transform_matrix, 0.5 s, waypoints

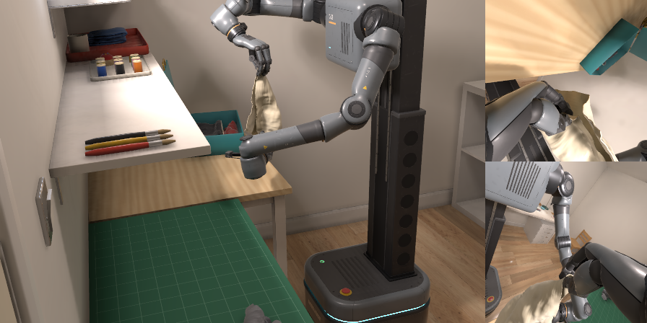R 434 62 1170, -14 16 -98, -56 80 21, 0, tips 13 46 120, 24 52 123, 6 58 125, -13 51 121. L 448 69 948, -41 -71 58, 26 51 82, 0, tips 16 -45 121, 24 -56 124, 6 -55 124, -13 -51 121. Base. Camera 957 1779 1581, -23 -90 -38, -96 27 -6
right matrix: -0.819 -0.558 -0.136 0.434 -0.574 0.803 0.158 0.062 0.021 0.208 -0.978 1.170; gripper: 0.000; thumb: 0.013 0.046 0.120; index: 0.024 0.052 0.123; middle: 0.006 0.058 0.125; ring: -0.013 0.051 0.121
left matrix: 0.873 0.260 -0.413 0.448 -0.487 0.514 -0.706 0.069 0.029 0.817 0.575 0.948; gripper: 0.000; thumb: 0.016 -0.045 0.121; index: 0.024 -0.056 0.124; middle: 0.006 -0.055 0.124; ring: -0.013 -0.051 0.121
base: 0.000 0.000 0.000

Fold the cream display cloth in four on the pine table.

right matrix: -0.841 -0.525 -0.131 0.433 -0.540 0.825 0.163 0.064 0.023 0.208 -0.978 1.169; thumb: 0.019 0.063 0.113; index: 0.023 0.043 0.119; middle: 0.006 0.050 0.121
left matrix: 0.881 0.157 -0.447 0.451 -0.460 0.506 -0.729 0.084 0.112 0.848 0.518 0.952; thumb: 0.020 -0.063 0.113; index: 0.023 -0.042 0.118; middle: 0.006 -0.050 0.121
